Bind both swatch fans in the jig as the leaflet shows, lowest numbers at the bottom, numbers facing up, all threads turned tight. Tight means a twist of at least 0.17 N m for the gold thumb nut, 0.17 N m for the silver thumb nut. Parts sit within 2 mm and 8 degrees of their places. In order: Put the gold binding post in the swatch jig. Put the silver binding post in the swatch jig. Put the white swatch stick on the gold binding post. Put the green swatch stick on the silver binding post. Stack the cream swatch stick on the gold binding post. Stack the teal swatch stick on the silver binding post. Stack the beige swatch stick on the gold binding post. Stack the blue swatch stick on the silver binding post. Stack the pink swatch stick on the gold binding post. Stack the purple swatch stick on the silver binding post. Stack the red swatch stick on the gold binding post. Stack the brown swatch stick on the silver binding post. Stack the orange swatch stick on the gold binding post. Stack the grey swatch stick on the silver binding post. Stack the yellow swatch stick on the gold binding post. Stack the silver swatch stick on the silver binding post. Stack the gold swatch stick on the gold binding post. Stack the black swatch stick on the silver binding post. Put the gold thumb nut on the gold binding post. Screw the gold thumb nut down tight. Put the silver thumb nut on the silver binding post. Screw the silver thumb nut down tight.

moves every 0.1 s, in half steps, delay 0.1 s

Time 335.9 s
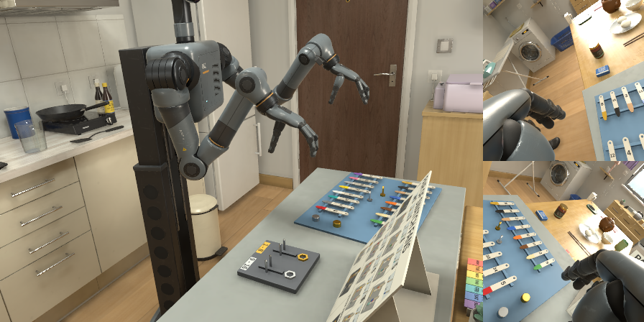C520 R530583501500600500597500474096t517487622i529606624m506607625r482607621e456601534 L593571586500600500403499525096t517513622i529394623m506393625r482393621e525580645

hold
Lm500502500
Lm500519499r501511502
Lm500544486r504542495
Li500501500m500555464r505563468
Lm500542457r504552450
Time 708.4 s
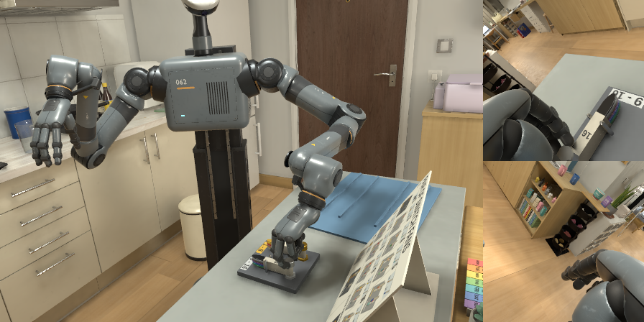C520 R383566478500600500490500401096t517487622i529606623m506607625r482607621e365591551 L519632441500600500581500559016t516469623i525437624m506436624r486457557e578575533

L501500503500424500500t500502500i500498500m500498500
L497498503500406500500t500502500i500498500m500498500
L495498503500400500500t500505500i500495500m500495500r500501501e457572528
L494498498498400499500i500495500r500501505
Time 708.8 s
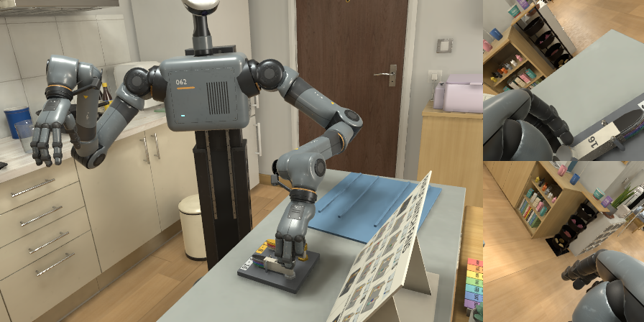C520 R383566478500600500490500401096t517487622i529606623m506607625r482607621e365591551 L519632441500600501537499593021t516472623i525435624m506433624r486457557e577581538

L495500496498400499500t501504500r500503507
L495500496498400499500r500502507
L495500496498402499500r500501505
L495498496499402497500r500500503e413532456
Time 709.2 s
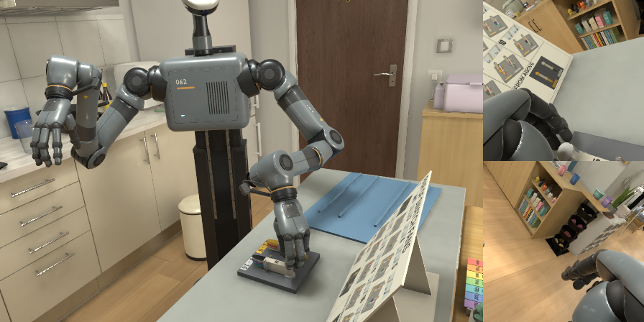C520 R383566478500600500490500401096t517487622i529606623m506607625r482607621e365591551 L518632441499600500465499594030t517476623i526430624m506429624r487460564e563595539

L497498495501402498500
L499498496501402498500
L499498497501406498500
L498498499501442498500
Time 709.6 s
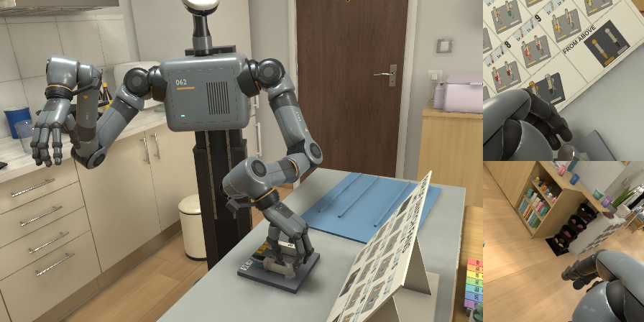C520 R383566478500600500490500401096t517487622i529606623m506607625r482607621e365591551 L518632440499600500416499555030t517476623i526430624m506429624r487460566e544601530

L498498499501478498500
hold
hold
L501500498t500498500i500502500m500503500
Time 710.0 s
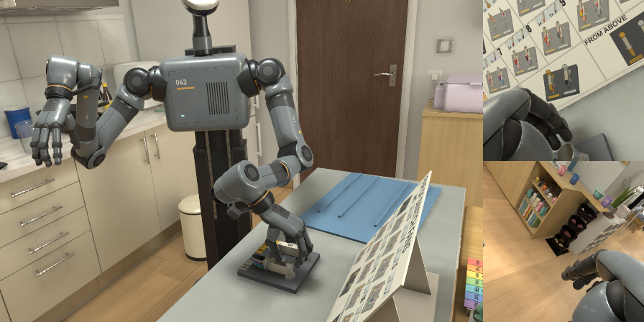C520 R383566478500600500490500401096t517487622i529606623m506607625r482607621e365591551 L518632440500600500405500531030t517476623i526430624m506429624r487460566e536601526

L501500498t500496500i500504500m500505500
L501500498t500496500
Lt500496500i500504500m500505500
Lt500497500i500504500m500504500
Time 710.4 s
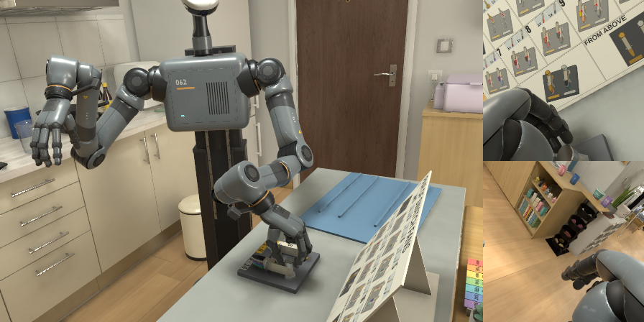C520 R383566478500600500490500401096t517487622i529606623m506607625r482607621e365591551 L518632439500600500405500531022t517473623i525434624m506434624r487460566e536600525

L500500500500504500500t500497500i500504500
L499502502500528500500t500501500i500499500m500501500e533500515
L499502502500552500500t501487496i500505498m500506497r500500499
L501502504500564500500t503474490i499511496m500512494r500500497
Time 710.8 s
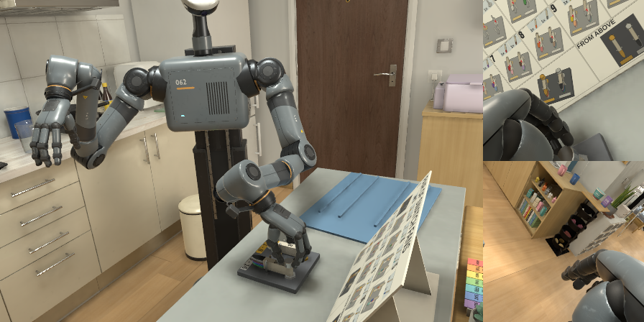C520 R383566477500600500490500401096t517487622i529606623m506607625r482607621e365591551 L518632439501600500408501539019t517472624i525436624m506436625r487460566e538600526

L501500503499564502500t503468487i499515495m500515493
L499500502499566502500t503469486i499516494m500516492r500500497
L499500502500564500500i499517494m500517493r500500497e564484529
L499500502500564500500t503471487m500516493
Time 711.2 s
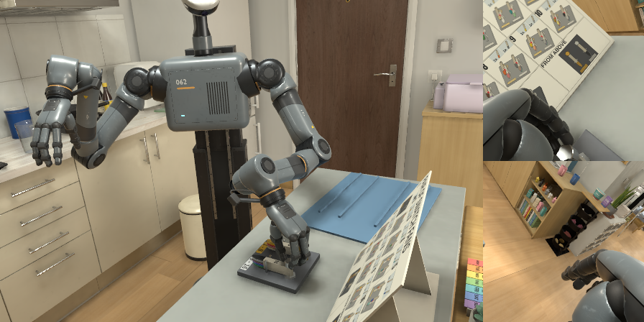C520 R383566478500600500490500401096t517487622i529606623m506607625r482607621e365591551 L518633440500600500441500581014t517467622i525437624m506437624r487460563e551600534

L499500502500566500500t503473489i499515495m500515493r500500497
L499500502499566502500t502476491i499514496m500514494
L499500502499564502500t502479492i499512496m500512495r500499497
L501500503500564500500t502482494i499511497m500511496
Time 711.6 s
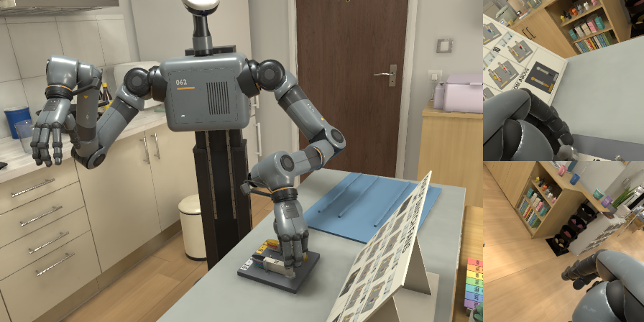C520 R383566478500600500490500401096t517487622i529606623m506607625r482607621e365591551 L518633440501600500487500599014t517468623i525437624m506437624r487460559e564595539

L501500503502564501500t501484495i499509497m500509496r500499498
L501500503502564501500t501485495i499508497r500499499e545450496
L501500503499564502500t501486496m500508497r500499499
L504500501499564502500i499507498r500499499
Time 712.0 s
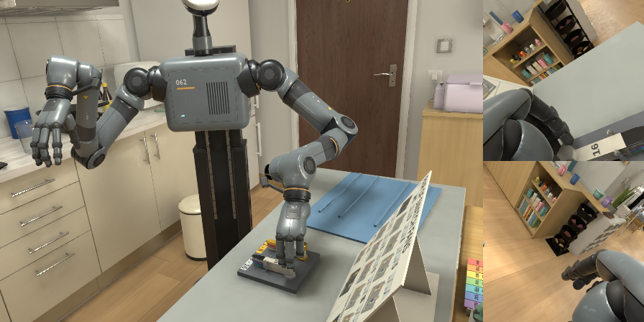C520 R383566478500600500490500401096t517487622i529606623m506607625r482607621e365591551 L518633440501600500534500594015t517469623i525437624m506437624r487458557e574586539

L504500501502564501500t502482494i499509497m500510496r500499499
L502500501503564499500t502480493
L502500501502562501500t502481493
L502500501500540500500
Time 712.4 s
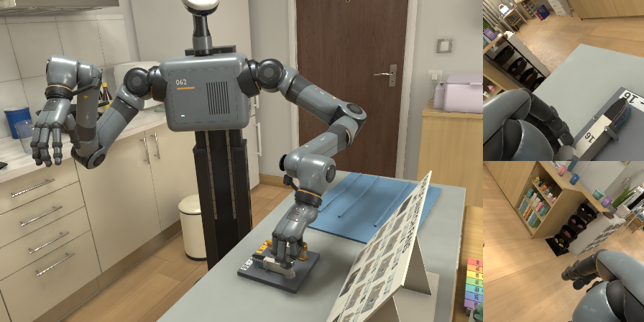C520 R383566478500600500490500401096t517487622i529606623m506607625r482607621e365591551 L519633441501600500570500572015t517469623i525437624m506437624r486457556e579576535

Lt502480493i499510497m500511496
hold
Lm500511495
hold
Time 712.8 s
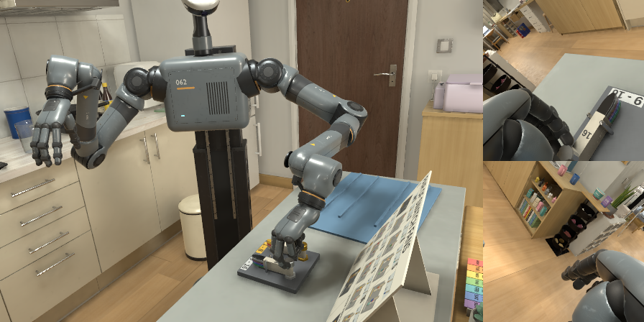C520 R383566478500600500490500401096t517487622i529606623m506607625r482607621e365591551 L519633441500600499581500559014t517468623i525437624m506437624r486457556e579573532

Lt501485496i499508498m500508497
L502500501t500495498i500502499m500503499
L504500501502494501500t500501500i500499500m500499500
L503500503502462501500t500501500i500498500m500499500
L499498502500426500500t500501500i500498500m500498500e499532537
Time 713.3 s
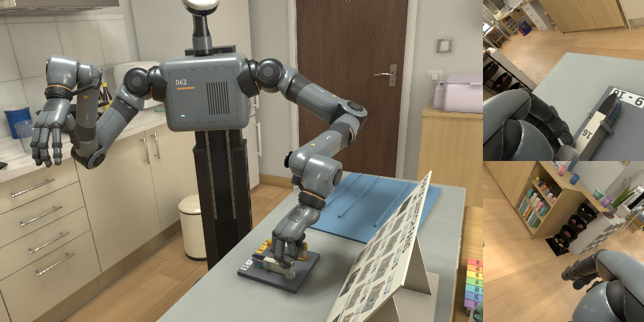C520 R383566478500600500490500401096t517487622i529606623m506607625r482607621e365591551 L519633441500600500578500563017t517470623i525436624m506436625r486457556e579573532

L495498503498408499500t500502500i500498500m500498500
L494498500498402499500t500505500i500495500m500494500r500501502
L494498498497400501500t500505500m500494499r500501505
L495498496498400499500m500496500r500503506
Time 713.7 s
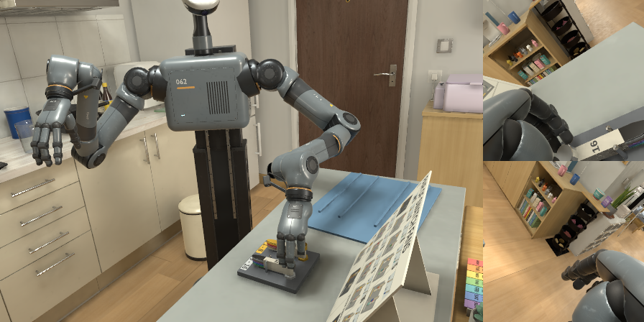C520 R383566478500600500490500401096t517487622i529606623m506607625r482607621e365591551 L519632441500600501522499598025t517474623i525432624m506431625r487458557e576583539

L495500496498400499500m500499500r500502507
L495498496498402499500r500501505
L495498496500402500500m500501500r500500504
L495498496501402498500e409524450
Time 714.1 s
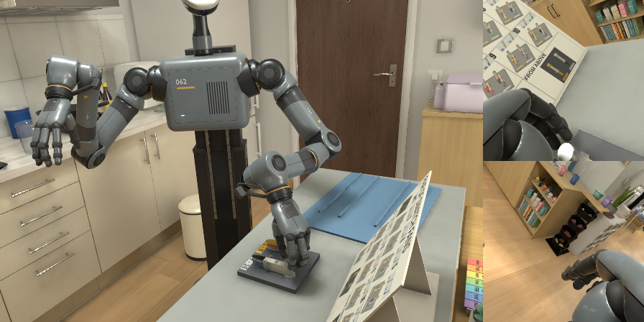C520 R383566478500600500490500401096t517487622i529606623m506607625r482607621e365591551 L518632440499600500458499591030t517476623i526430624m506429624r487460564e560596537

L497500495501400498500
L499500496501406498500
L498498499501438498500
L499498502501476498500
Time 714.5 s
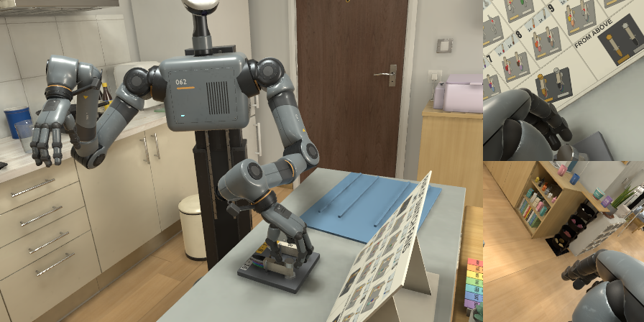C520 R383566477500600500490500401096t517487622i529606623m506607625r482607621e365591551 L518632439499600500407499536030t517476623i526430624m506430624r487460566e541600527

hold
hold
L501500498t500499500m500502500
L501500496t500496500i500503500m500505500
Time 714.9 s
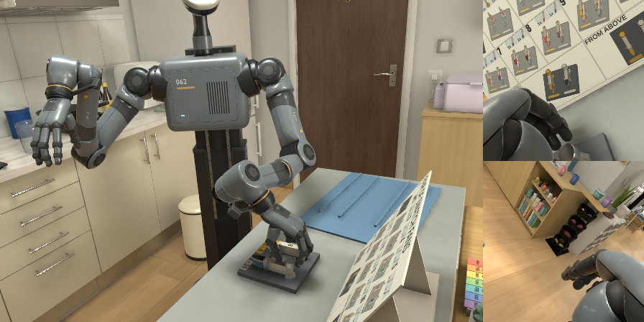C520 R383566478500600500490500401096t517487622i529606623m506607625r482607621e365591551 L518632440500600500405500531030t517476623i526430624m506430624r487460566e537600525

hold
Li500503500m500505500
L500500500t500497500i500503500m500504500
L500500500500504500500i500503500
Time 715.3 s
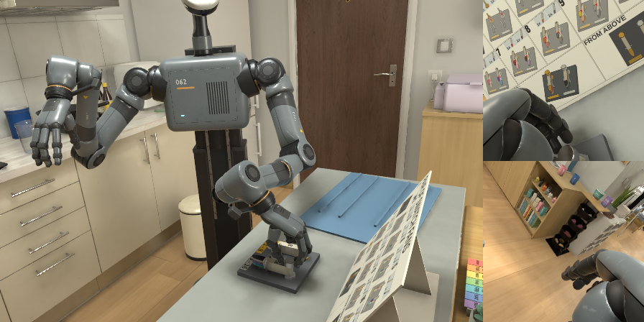C520 R383566478500600500490500401096t517487622i529606623m506607625r482607621e365591551 L518632439500600500405500531022t517472623i525433624m506435625r487460566e537600525

L498500499500526500500t500497501i500503501m500501500
L499502502498550499500t500502501i500503501e553500525
L501502504498564499500t501492498i500503499m500505498r500500499
L501502504500566500500t502482494i499507497m500510496r500500497
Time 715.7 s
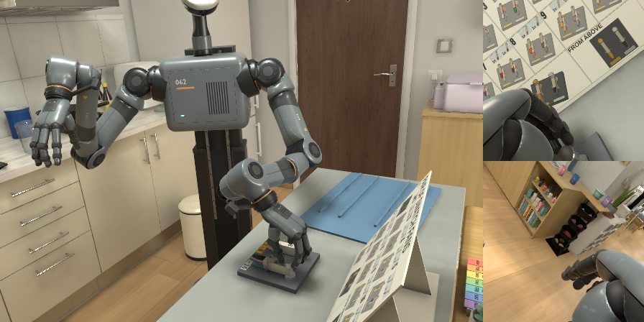C520 R383566477500600500490500401096t517487622i529606623m506607625r482607621e365591551 L518632439501600500416501554019t517472624i525436625m506436625r487460566e543600528

L499500502500564500500t502476491i499509496m500512495
L497500501500566500500t502477491i499510496r500500497
L497500501500566500500t502476491i499513496m500513495r500500497e563478526
L499500502499564502500t502476491i499514496r500500497
